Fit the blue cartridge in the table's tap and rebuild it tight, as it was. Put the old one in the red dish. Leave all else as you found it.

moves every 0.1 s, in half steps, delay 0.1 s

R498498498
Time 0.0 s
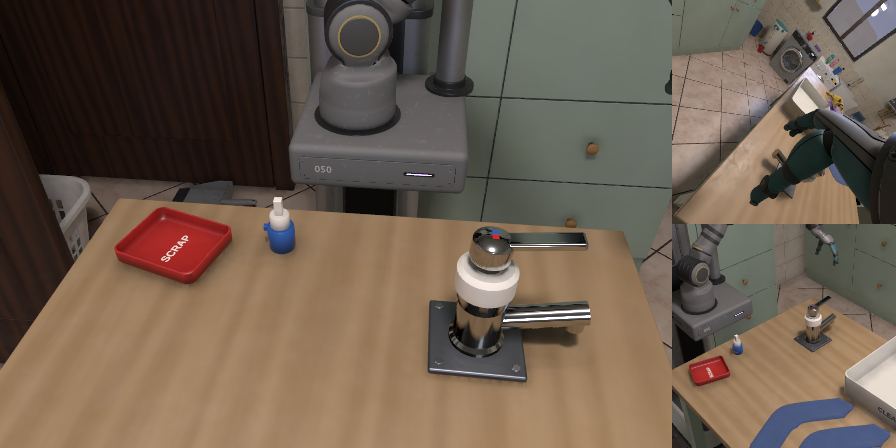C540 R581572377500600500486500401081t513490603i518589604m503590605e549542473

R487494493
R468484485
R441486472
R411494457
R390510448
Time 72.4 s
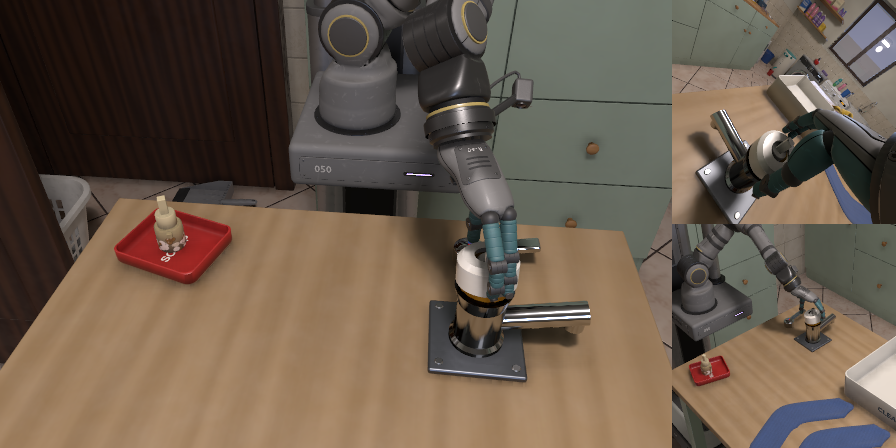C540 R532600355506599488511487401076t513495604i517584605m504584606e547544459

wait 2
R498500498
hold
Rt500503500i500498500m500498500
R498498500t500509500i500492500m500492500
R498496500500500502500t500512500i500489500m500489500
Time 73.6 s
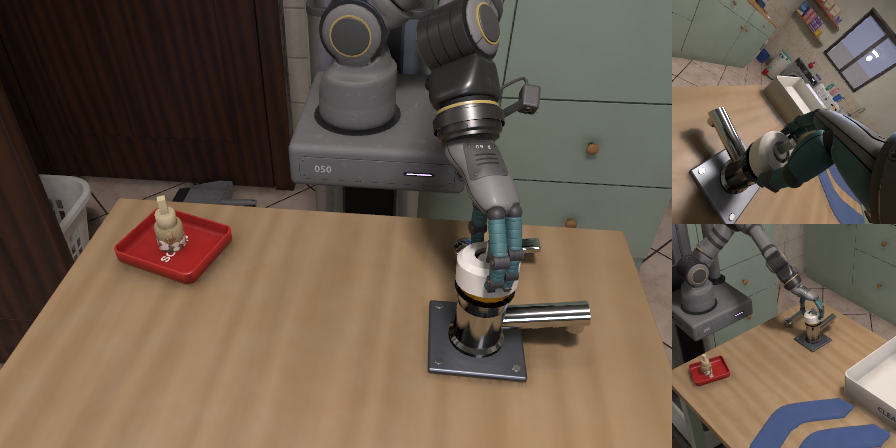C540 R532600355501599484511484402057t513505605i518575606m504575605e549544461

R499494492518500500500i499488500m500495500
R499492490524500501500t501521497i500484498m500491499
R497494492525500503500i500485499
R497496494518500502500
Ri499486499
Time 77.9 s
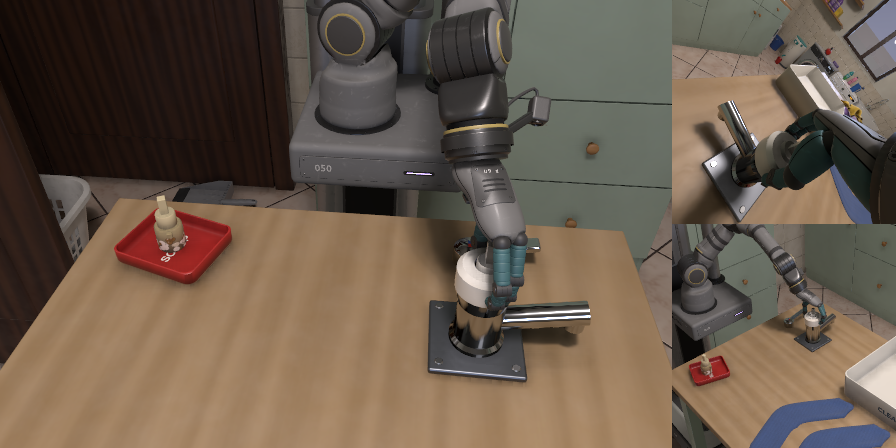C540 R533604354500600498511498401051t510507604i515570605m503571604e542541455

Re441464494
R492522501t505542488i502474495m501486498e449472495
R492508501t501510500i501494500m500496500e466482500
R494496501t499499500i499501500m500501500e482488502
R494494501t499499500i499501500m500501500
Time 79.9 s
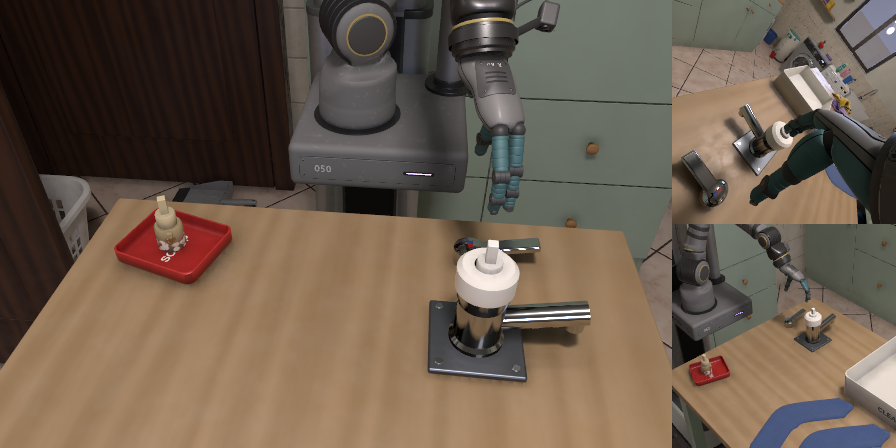C540 R536590379500600500502500400081t513490603i517589604m503589605e528528482

R504556552502506500500
R501568526502506500500
R499586508500506500500
R498596500500508500500
R498588500500508500500
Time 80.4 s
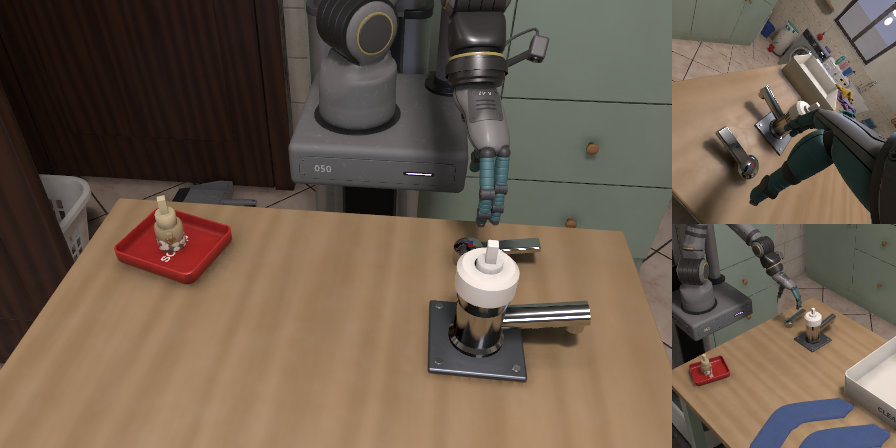C540 R537606386500600500497500400081t513490603i517589604m503589605e531529484

R498568500
R498540500500504498500
hold
hold
R498500498
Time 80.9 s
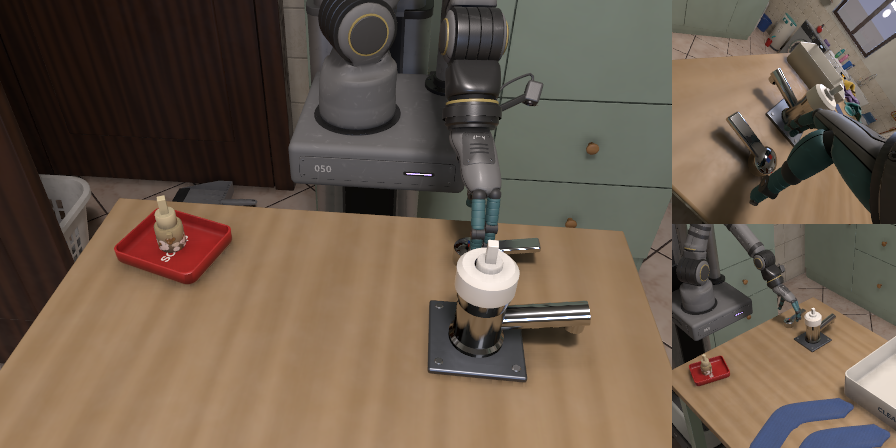C540 R537615386500600500494500400081t513490603i517589604m503589605e532529480

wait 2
R496516498t500503501i500492501m501496500
R496532498t500508501i500487501m501491500
R494542501t500512501i500485501m500488500
R494540501t500512500i500487500m500488500
R496532500t500511500i500488500m500488500
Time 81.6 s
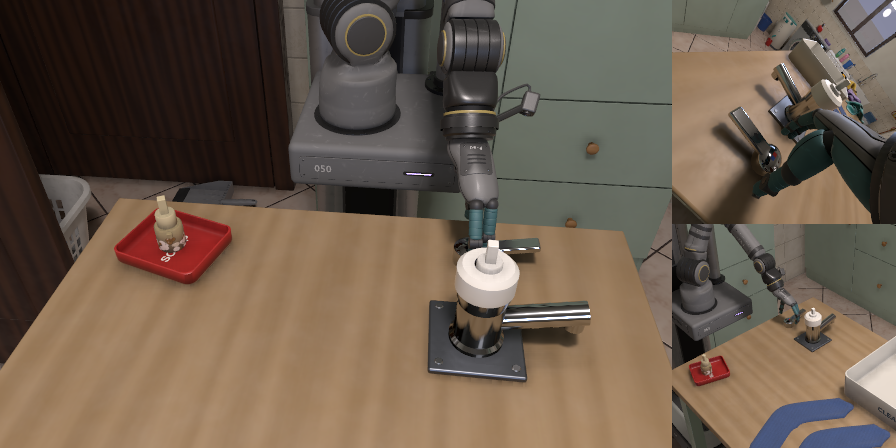C540 R537619386500600500494500400069t513497605i517576605m504581605e532529478

R498522498500500500500t500511500i500488500m500488500
R498512498t500512500i500488500m500488500
Rt500511500i500495500m500488500
R498502500t500510500i500496500m500495500
Rt500497500i501500500m500495500
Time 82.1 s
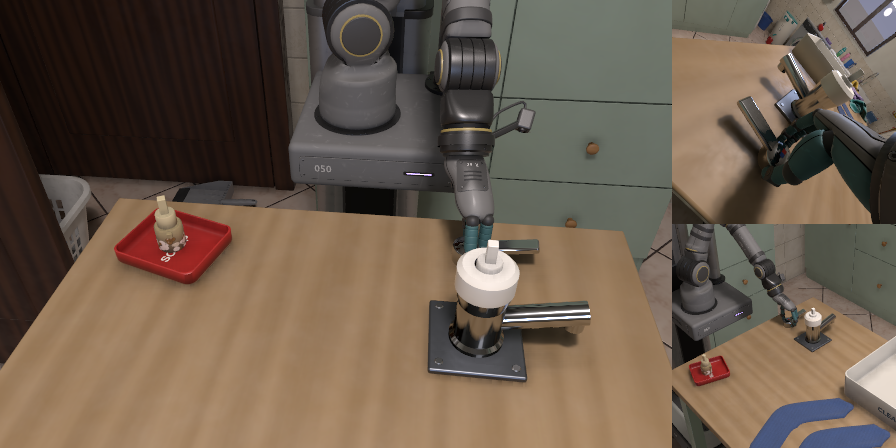C540 R536624386500600500494500400036t513513605i517560606m504563605e532530475

Rt500504499i500494499m500499499
Rt501515497i500488497m500495498
Rt502527493i499483495m500493498
R498496498t503528493i499483495m500492498
R498474498t503528492i499481494m500490497
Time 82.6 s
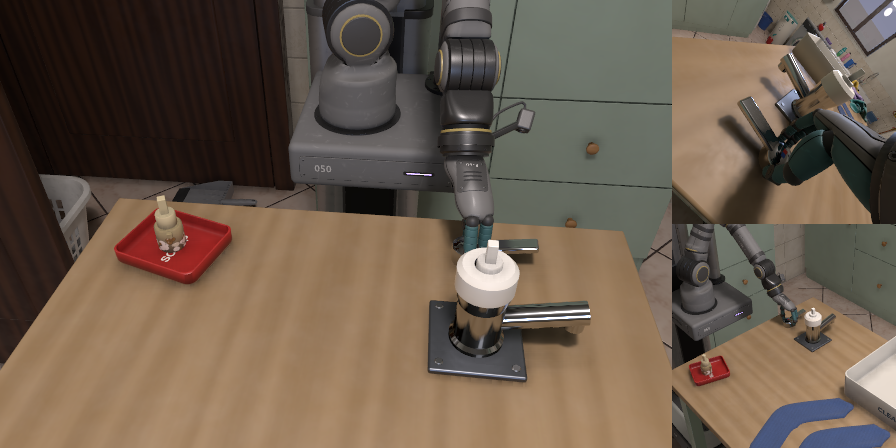C540 R536624386500600500494500400032t512514604i518559605m503560605e532530475

R498448498500502500500
R500416500
R500392496e506504558
R496382480500502500500e506504538
R493384458500504500500e505504508
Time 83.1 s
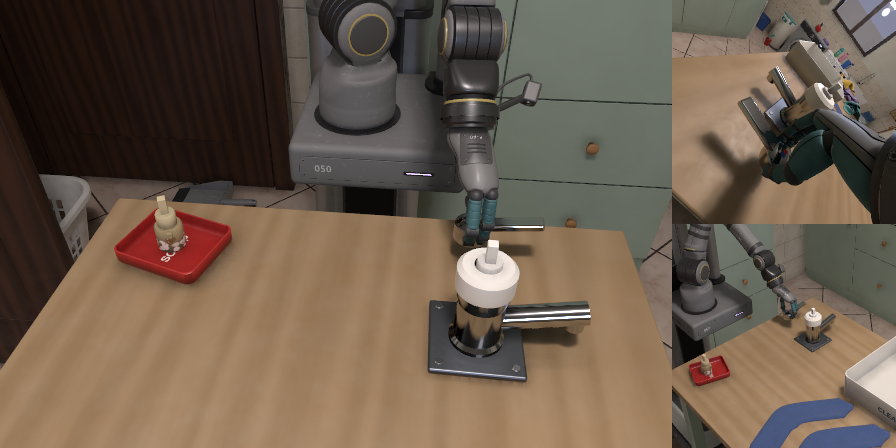C540 R536612386500600500493500400031t513515605i518558605m503560605e532529481

R490396431e500500466
R486410411500504500500
R485424395
R484436389500502500500
R487452395500502500500
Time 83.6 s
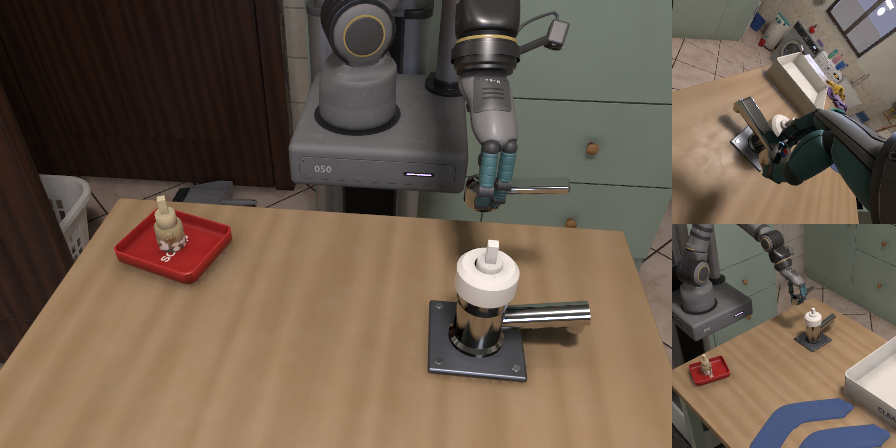C540 R535591372500600500491500400031t513515605i518558605m503560605e533530475

R488468409498504500500
R489496437
R492516465
R495522487500502498500
R498512496
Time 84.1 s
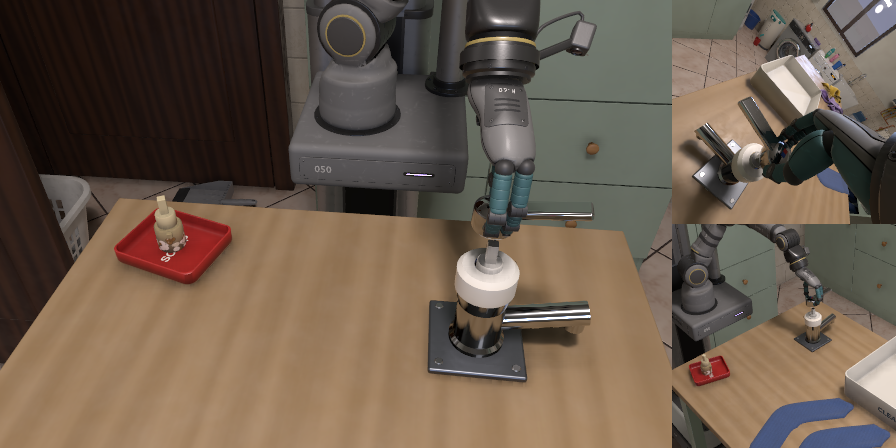C540 R533586354499600500489500401031t513515605i518558605m503560605e535535459

hold
hold
hold
R500500498498492500500
R502502496498488500500
R500504496500488500500
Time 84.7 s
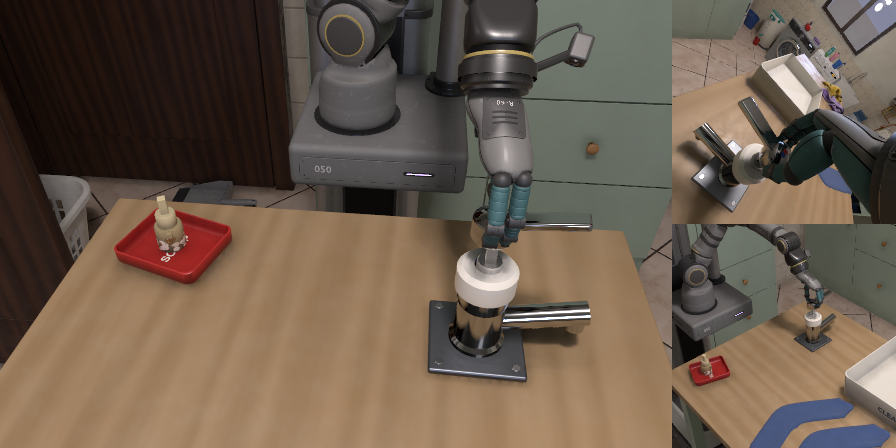C540 R533587354500600500489500401031t513515605i518558605m503560605e535535458

R500506498
R498508498
R498510500
R498512500
R498510500
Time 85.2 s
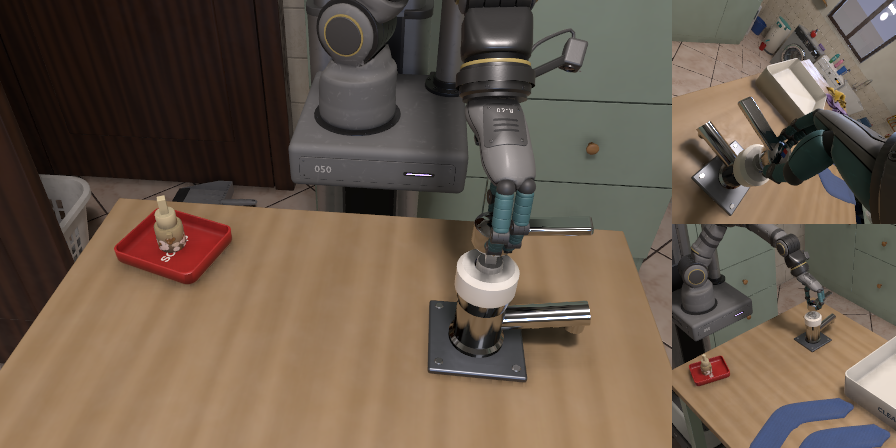C540 R533589353500600500495500400031t513515605i518558605m503560605e534535458

R498508500
hold
hold
hold
R498504500t503537485i498474490m501487496
R498508500t504540483i498473489m501486495
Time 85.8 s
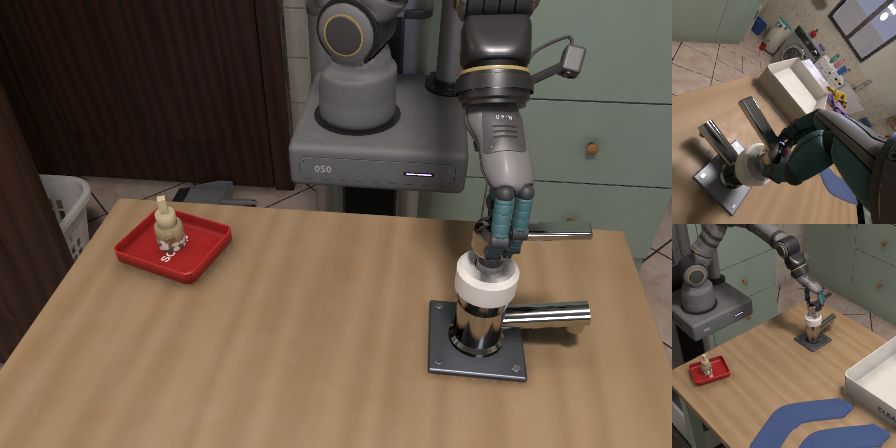C540 R533590353500600500495500400031t513515605i518558605m503560605e534535458

R498512500
R496516498500498500500i498472488
R498522498
R496526500500496500500
R494528501
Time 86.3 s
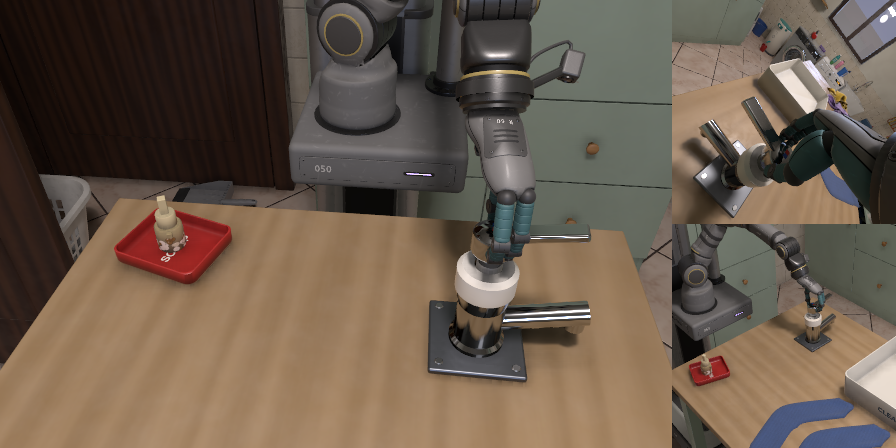C540 R534592353500600499496499400030t512516604i517557605m503560605e534535457

R492528501502496500500i500474489
R492526501
R492526501502498500500
hold
R492520501
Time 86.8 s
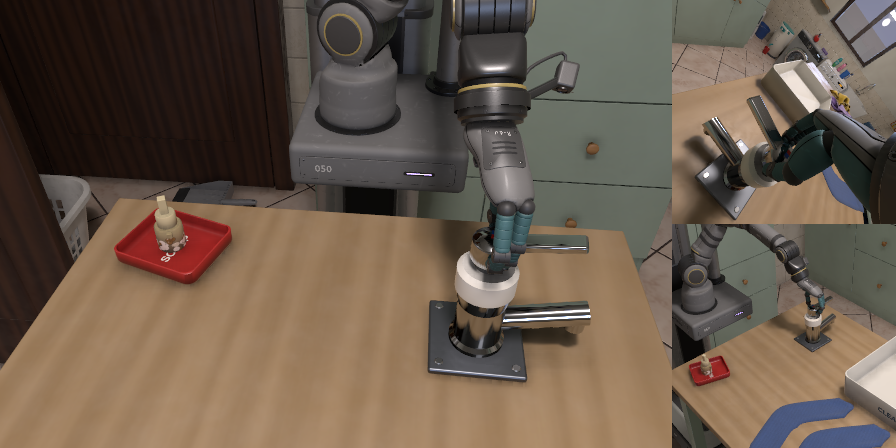C540 R534594353500600499498499400030t515516604i515558605m503559604e534535457

hold
hold
R494516501502494502500
R494514501502488502500
R496512500502484500500
R496510500502484500500
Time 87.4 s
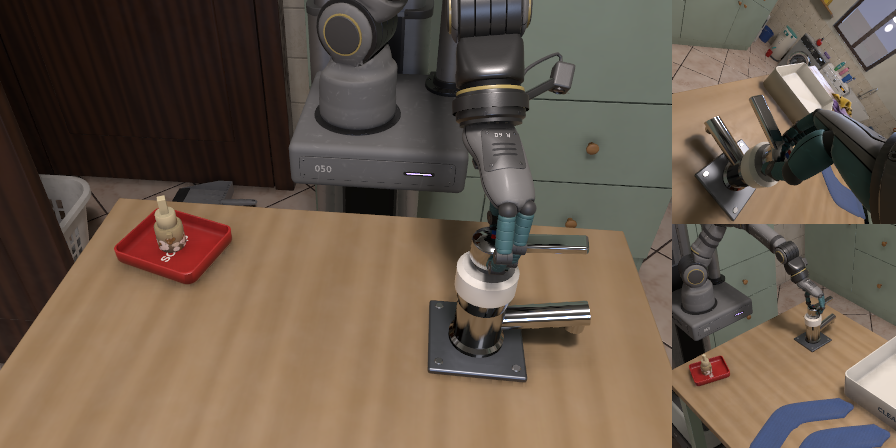C540 R534594353500600499504499400030t516516604i514558605m503559604e532535457

R496508500502488500500
hold
hold
hold
R496508500502492500500t499538484i503474490
R498506500502484500500t498536486i503475491m501488497
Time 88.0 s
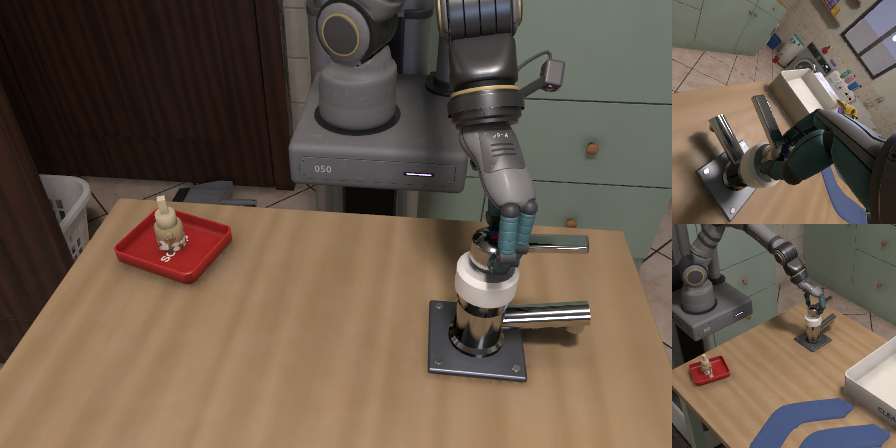C540 R534594353500600499509499400029t517516604i514558605m503558604e531534456

R498506500502478500500t498535486i502476491m501489496
R498504500500478500500t498534487i500477491m501489496
R498504500500484500500t498533488
Rt497533488i501478492
hold
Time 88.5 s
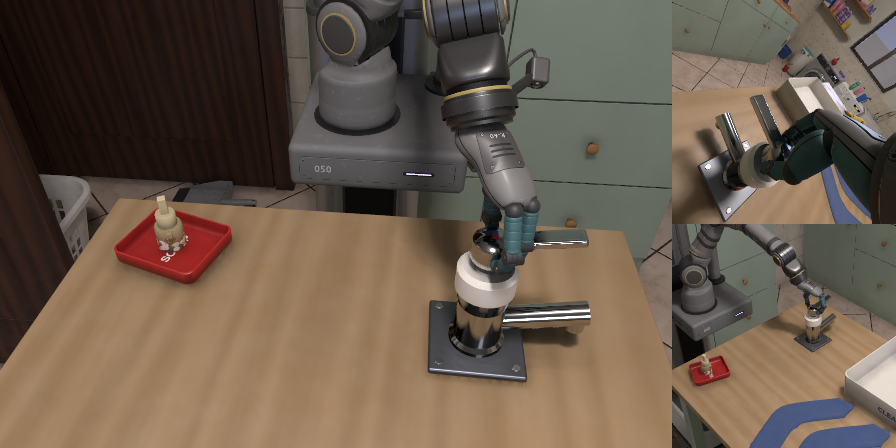C540 R534594353500600499521499402030t517516604i515558605m503559605e527533455

R498504500t497532488
Rt497532489
Rt497525493i499484495m501492498
R496502498t500508499i499496499m501497499
R496500498t501499500i499502500m501500500
Rt501499500i499503500m500501500
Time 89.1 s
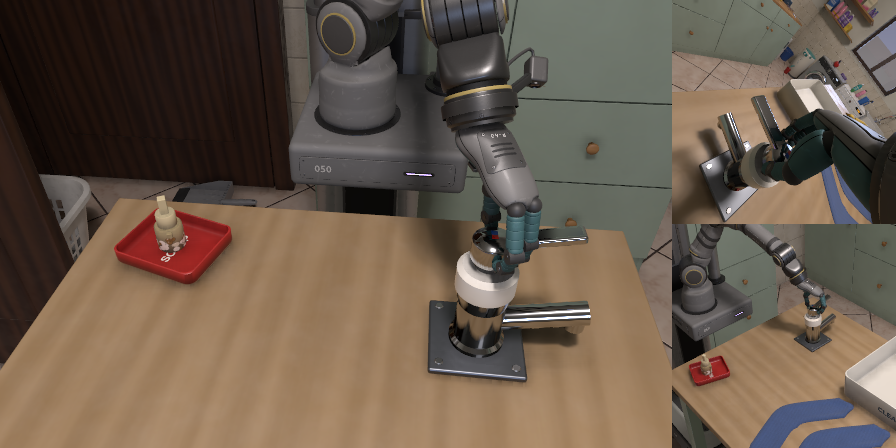C540 R534594354500600500523500403030t516515604i519557605m503560605e527533455

R496496500t501499500i499503500m500501500
R496474500t500498500i500502500m500502500
R496450502t499495499i500505500m500505500
R487434513t497491499i500510500m500511500
R475428529t497489500i500515500m500515500
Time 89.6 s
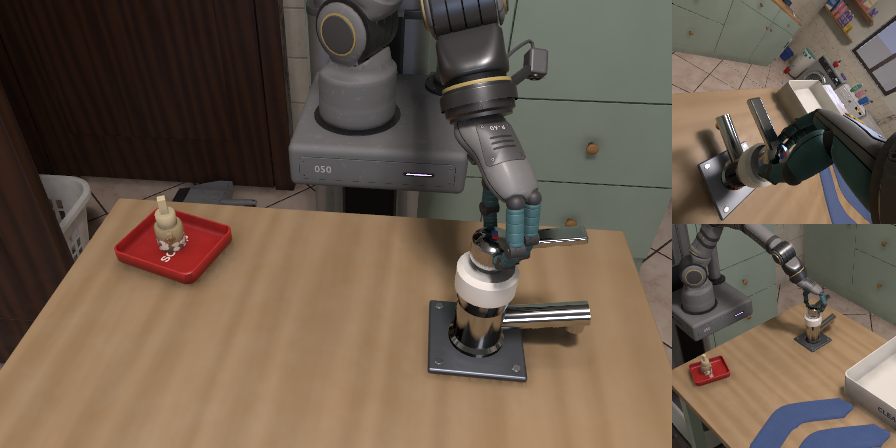C540 R533589354500600500523500403041t517510604i518563605m503564605e526532457

R454428555t497487500i500517500m500517500
R438430579t498490500i500513500e408454580
R426442595502500500500t499494500m501506500
R424456595e314476583
R432474580
